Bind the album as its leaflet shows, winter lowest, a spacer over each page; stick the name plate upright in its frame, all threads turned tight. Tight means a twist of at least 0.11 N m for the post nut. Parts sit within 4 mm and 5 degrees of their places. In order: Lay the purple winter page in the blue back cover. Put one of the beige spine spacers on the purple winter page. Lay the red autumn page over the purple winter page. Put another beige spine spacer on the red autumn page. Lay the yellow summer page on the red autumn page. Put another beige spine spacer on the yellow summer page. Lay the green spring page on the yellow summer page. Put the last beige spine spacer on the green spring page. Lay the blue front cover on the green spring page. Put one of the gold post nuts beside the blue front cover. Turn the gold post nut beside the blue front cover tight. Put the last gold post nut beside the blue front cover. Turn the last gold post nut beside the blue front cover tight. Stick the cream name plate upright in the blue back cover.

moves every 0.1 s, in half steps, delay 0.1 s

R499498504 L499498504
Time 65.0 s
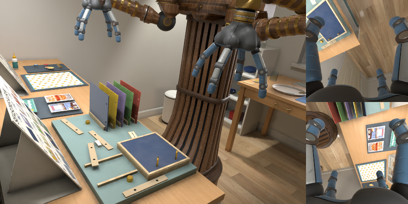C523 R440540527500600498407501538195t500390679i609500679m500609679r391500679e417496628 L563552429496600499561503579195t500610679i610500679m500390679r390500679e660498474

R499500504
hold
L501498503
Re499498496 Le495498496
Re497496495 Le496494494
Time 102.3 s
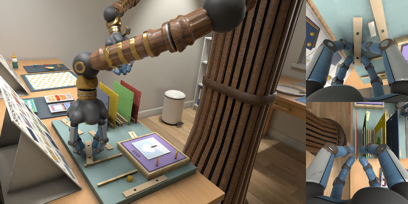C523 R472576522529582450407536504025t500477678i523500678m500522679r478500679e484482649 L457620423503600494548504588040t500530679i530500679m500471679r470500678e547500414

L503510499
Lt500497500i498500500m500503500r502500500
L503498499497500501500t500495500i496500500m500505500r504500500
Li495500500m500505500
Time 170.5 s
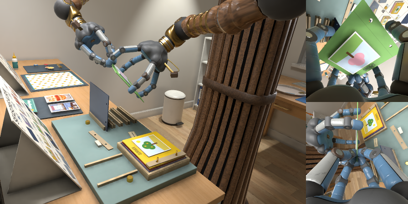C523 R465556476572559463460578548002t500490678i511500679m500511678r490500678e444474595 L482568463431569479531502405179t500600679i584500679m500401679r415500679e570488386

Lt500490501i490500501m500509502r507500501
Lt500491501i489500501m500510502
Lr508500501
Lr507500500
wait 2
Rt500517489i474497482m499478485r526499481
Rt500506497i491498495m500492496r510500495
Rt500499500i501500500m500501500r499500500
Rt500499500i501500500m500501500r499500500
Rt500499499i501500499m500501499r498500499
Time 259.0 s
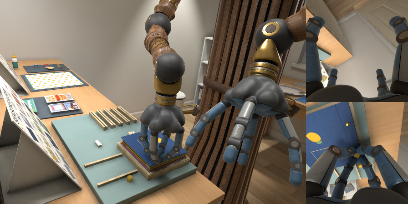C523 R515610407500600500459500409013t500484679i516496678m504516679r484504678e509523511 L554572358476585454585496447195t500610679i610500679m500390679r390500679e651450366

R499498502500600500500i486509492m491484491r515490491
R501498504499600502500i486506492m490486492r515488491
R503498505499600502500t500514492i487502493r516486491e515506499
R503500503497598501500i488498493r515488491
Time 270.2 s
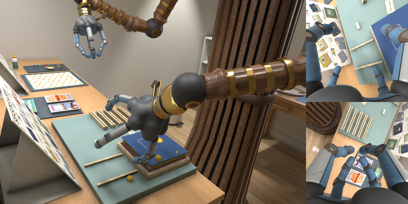C523 R436562529530586459407517468025t500477679i522500679m500522679r478500679e504533601 L487594409445571544563500578159t500589679i589500679m500410679r410500679e624510390

hold
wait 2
R504500501 L502498501
hold
R504500501
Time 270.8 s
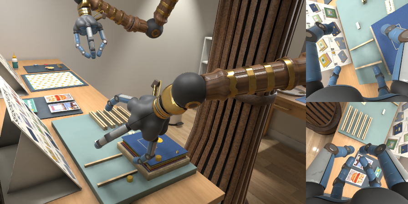C523 R436562529529587459407517469025t500477679i522500679m500522679r478500679e505533601 L487594409445571544563500578159t500589679i589500679m500410679r410500679e624510390

hold
hold
L504514501
L504528501
L502530501
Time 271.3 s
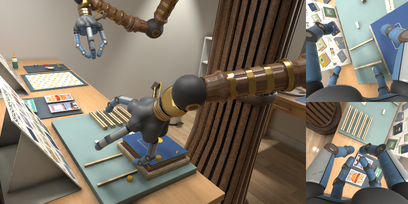C523 R436562529529587459407517469025t500477679i522500679m500522679r478500679e505533601 L487596409445571544563500578159t500589679i589500679m500410679r410500679e624510390

L503524499
L502520501
L502516501
L502516501
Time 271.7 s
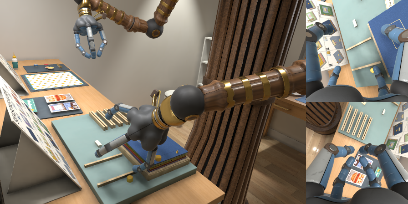C523 R436562529529587459407517469025t500477679i522500679m500522679r478500679e505533601 L487601409445571545563500578159t500589679i589500679m500410679r410500679e622513393

L503518499
L502516501e489504503
L502514501e489502503
L496508492e483500501
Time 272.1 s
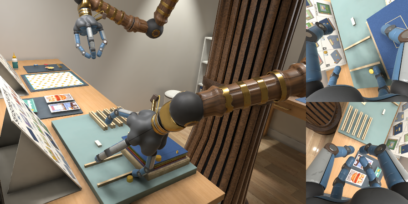C523 R436562529529587459407517469025t500477679i522500679m500522679r478500679e505533601 L487606409445571544563500578159t500589679i589500679m500410679r410500679e621515394

L490502484e477498499
L488500479e476498496
L488498479e476498496
L487498481e476496496
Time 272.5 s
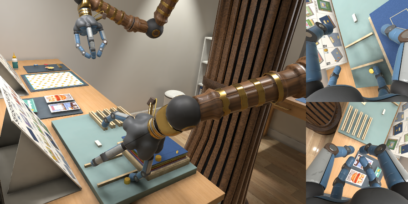C523 R436562529529587459407517469025t500477679i522500679m500522679r478500679e505533601 L485607405445571545563500578159t500589679i589500679m500410679r410500679e618514394

L488498479499500502500e476496496
L488498479
L488498479
L488496479
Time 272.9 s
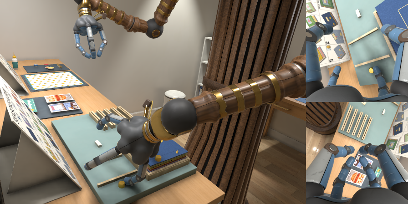C523 R436562529529587459407517469025t500477679i522500679m500522679r478500679e505533601 L481607401445570545563500578159t500589679i589500679m500410679r410500679e613514393

L488498479
L487498481
L490496484
L495484488
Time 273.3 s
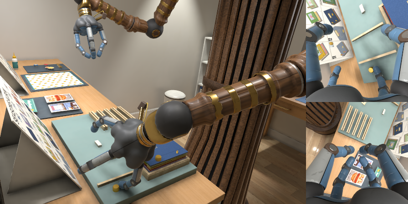C523 R436562529529587459407517469025t500477679i522500679m500522679r478500679e505533601 L478606396445570545563500578159t500589679i589500679m500410679r410500679e609513393

L501472496498500499500t500496499i498500499m500501499r504500500
L504470499497496495500t500490499i493500499m500507499r509500500
L505478497496494492500t500488500i489500500m500511500r513500501
L506488494496490486500i487500500m500512500r513500500e496470473
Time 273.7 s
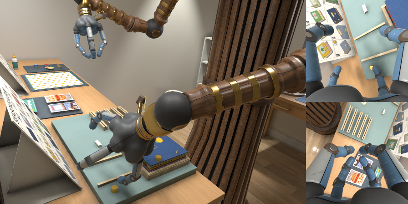C523 R436562529529587459407517469025t500477679i522500679m500522679r478500679e505533601 L478602395446572543561500579149t500583679i585500678m500414679r416500679e609511390

L507496490493484481500t500495500i487500500m500513500r512500500e490462467
L508500488489480475500t500497500i488500500m500512500r512500500
L513502487488478471500t500496500i488500500m500512500r512500500
L513504485488476467500t500494500i488500500m500512500r512500500
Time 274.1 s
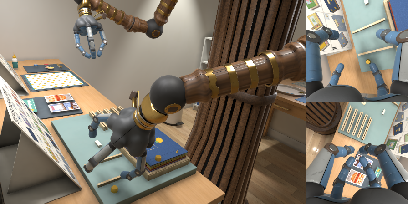C523 R436562529529587459407517469025t500477679i522500679m500522679r478500679e505533601 L479602392452581533552496585129t500576679i572500679m500427679r429500679e609503384

L511504485486474464500t500492500i488500500m500512500r512500500
L511504485486474464500t500489500i488500500m500512500r512500500
L512506483486474466500t500488500i488500500m500512500r512500500
L510504482486474466500t500488500i488500500m500512500r512500500
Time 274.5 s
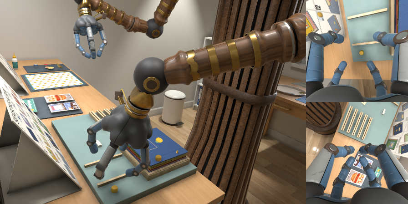C523 R436562529529587459407517469025t500477679i522500679m500522679r478500679e505533601 L483604387472595515531494595102t500565679i556500679m500443679r445500679e599494379

L509504486487476469500t500488500i488500500m500512500r512500500e425474503
L508502488490478472500t500488500i488500500m500512500r512500500e430478509
L507502490491482476500t500488500i488500500m500512500r512500500e439488514
L507502492493488483500t500488500i488500500m500512500r512500500e452492512
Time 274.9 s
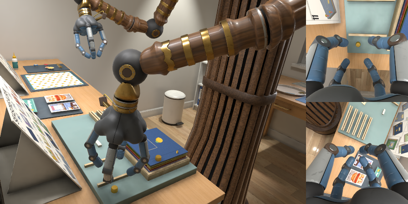C523 R436562529529587459407517469025t500477679i522500679m500522679r478500679e505533601 L485605383492600503513497599073t500550679i542500679m500457679r459500679e586489379

L506502496495492488500t500488500i488500500m500512500r513500500
Lt500488500i489500500m500512500r506500500
L504498501499498497500t500488500i495500500m500506500r506500500
Lr502500500
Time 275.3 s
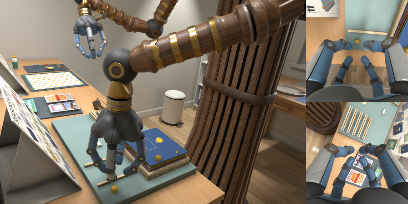C523 R436562529529587459407517469025t500477679i522500679m500522679r478500679e505534601 L486605382500600500507500600044t500535679i529500679m500471679r470500679e580487380

Lt500497498i494500497m500506497r509500497
Lt500498500i497500500m500504500r504500500
Lt500496500i496500500m500505500r504500500
Lt500497501i498500501m500502501
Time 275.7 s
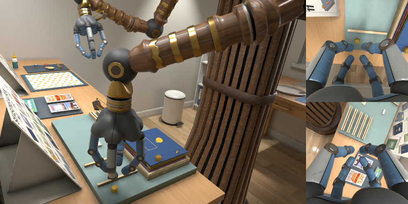C523 R436562529529587459407517469025t500477679i522500679m500522679r478500679e505534601 L486605382500600500507500600033t500528678i525500678m500475678r476500678e579487381

Lt500495500
Lt500498499i496500498m500504498r505500498
Lt500498500i499500500m500501500r501500500
Lt500499500r499500500
Li501500501m500498501r498500501
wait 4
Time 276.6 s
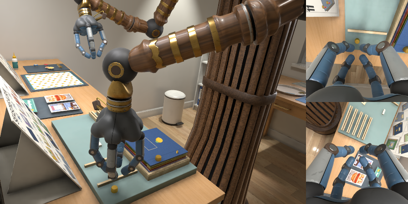C523 R436562529529587459407517469025t500477679i522500679m500522679r478500679e505534601 L486605382500600500507500600026t500523679i522500679m500477679r477500679e579487381

L503500499
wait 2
L504498501
hold
L502500501
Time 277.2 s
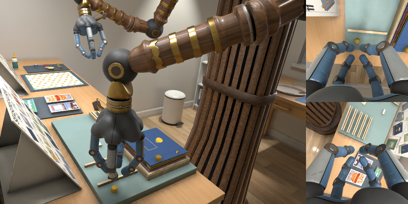C523 R436562529529587459407517469025t500477679i522500679m500522679r478500679e505534601 L486606382500600500507500600026t500523679i522500679m500477679r477500679e579487381

L499516502500506500500
L498532506500514500500
L498542508500514500500
L499544502499508502500
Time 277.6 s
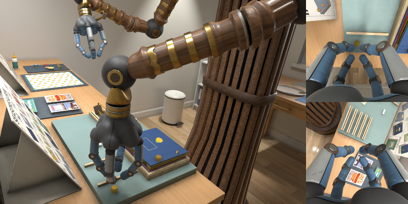C523 R436562529529587459407517469025t500477679i522500679m500522679r478500679e505534601 L485611383500600500513500599026t500523679i522500679m500477679r477500679e578489382

L501542503
L504536501e481516521
L504526501
L502518501
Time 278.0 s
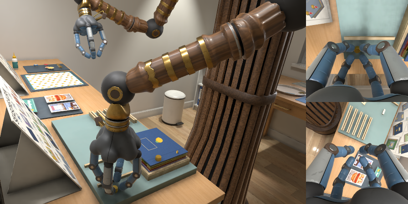C523 R436562529529587459407517469025t500477679i522500679m500522679r478500679e505533601 L485620383500600500516500599026t500523679i522500679m500477679r477500679e575494387

L502510501
L503502499
hold
Lt500498500i498500500m500503500r503500500
Lt500495500i495500500m500505500r505500500
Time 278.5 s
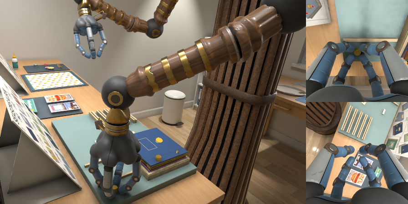C523 R436562529529587459407517469025t500477679i522500679m500522679r478500679e505533601 L485622383500600500516500599026t500523679i522500679m500477679r477500679e574495389

Lm500505500r506500500
Lt500495500i495500500m500506500r506500500
Lt500495500i495500500m500506500r506500500
Lt500501500i499500500m500503500r501500499
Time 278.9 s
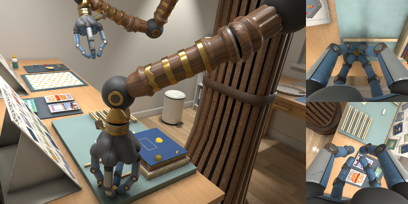C523 R436562529529587459407517469025t500477679i522500679m500522679r478500679e505533601 L485622383500600500516500599016t500518679i518500679m500482680r482500680e574495388

Lt500497498i495500497m500505497r507500496
Lt500496497i493500496m500507495r508500495
L502498501m500506496
L502486501i494500497
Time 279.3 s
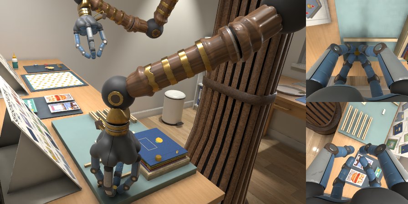C523 R436562529529587459407517469025t500477679i522500679m500522679r478500679e505533601 L485622383500600500516500599015t500518679i517500679m500483679r483500679e574495388

L504474501
L504466499
L502462501500498500500
L504444501500492500500e505472477
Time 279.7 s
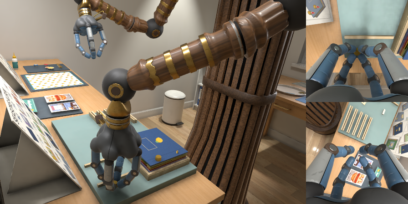C523 R436562529529586459407517469025t500477679i522500679m500522679r478500679e505533601 L485616383499600500515500599015t500518679i517500679m500483679r483500679e576493386

L509430505500488500500
L533436523501482498500
L560452542501474498500r507501497
L579472555500472500500e570500478
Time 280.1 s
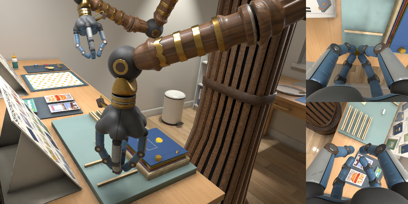C523 R436562529529586459407517469025t500477679i522500679m500522679r478500679e505533601 L488605385499600499506501600015t500518679i517500679m500483679r483500679e582487379

L585488561502472501500e569508487
L587498562503472499500e569518495
L585500561503472499500e567522501
L585498563501472498500e568522503
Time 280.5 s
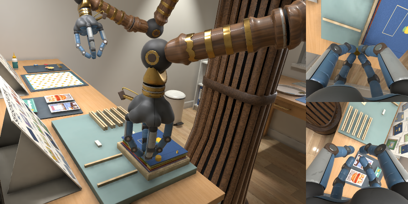C523 R436562529529586459407517469025t500477679i522500679m500522679r478500679e505533601 L505601397499600499485501599015t500518679i517500679m500483679r483500680e600488376

L585496563501472498500e567524507
L584496560501472498500e566524511
L578498557501474498500e560522515
L563508545501480498500e545522517
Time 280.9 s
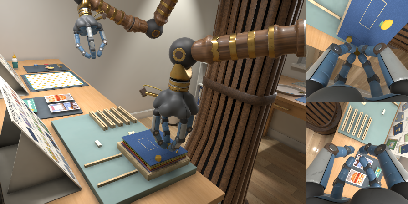C523 R436562529529586459407517469025t500477679i522500679m500522679r478500679e505534601 L526600412499600499461500592015t500518679i517500679m500483679r483500680e616493377

L544518533503486499500e529520515
L524526518503492499500
L511528506501496498500m499504498
L504518501
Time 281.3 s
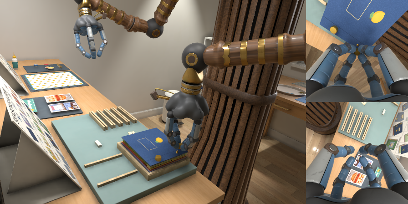C523 R436562529529587459407517469025t500477679i522500679m500522679r478500679e505533601 L534604418499600500453500588015t500518679i517500679m500483679r483500680e625498380

hold
hold
hold
L496502505t500493496i489500494m499509495r510501494
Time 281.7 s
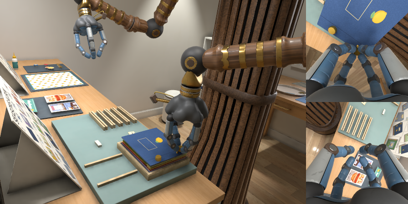C523 R436562529529587459407517469025t500477679i522500679m500522679r478500679e505533601 L534606418500600500453500588015t500518679i517500679m500483679r483500680e624499381

L489504507t500490494i485500491m499513492r515501491
L490506505i485500491m499514492
L497506501
L499504502499494502500t500492496i488500493m500511494r513501493
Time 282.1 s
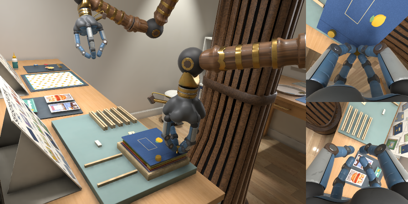C523 R436562529529587459407517469025t500477679i522500679m500522679r478500679e505533601 L532607419500600500453500588013t500517678i516500678m500484678r484500679e623500382

L501502503499486502500t500494497i490500495m500508496r510501495
L501500503500482500500
L500500500500482500500e510526520
L501500496500484500500e517530526
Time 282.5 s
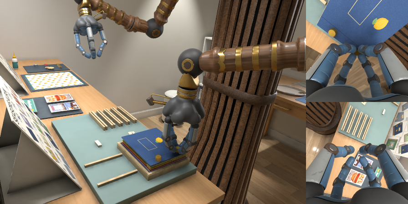C523 R436562529529587459407517469025t500477679i522500679m500522679r478500679e505533601 L532608419500600500445500584014t500517678i517500678m500484678r483500679e624503384

L503500497500484500500e518532529
L505500497498484499500e518530529
L506500500497484501500e516530530
L506500502500482500500e516530530
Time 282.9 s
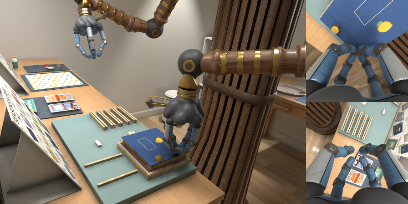C523 R436562529529587459407517469025t500477679i522500679m500522679r478500679e505533601 L532608419500600500434500575014t500517678i517501678m500484678r483501679e628509390

L503500503500482500500e512530533
L503500503498484499500t500492496i489500494m499509495r511501494e510530535
L501500503498486499500e506528533
L501502503500490500500t500493496m500508496e503524528
